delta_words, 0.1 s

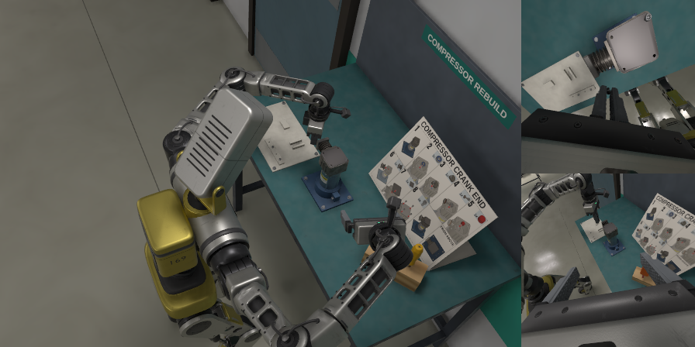R 301 1090 668, -6 59 81, 100 0 7, 110. L 219 1313 1093, 0 100 0, -25 0 -97, 8. Base. Camera 2343, 3 81 59, 100 -3 0

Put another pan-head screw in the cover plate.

R right 0 L right 24 near 22 ccw 7 close 8 B500500500
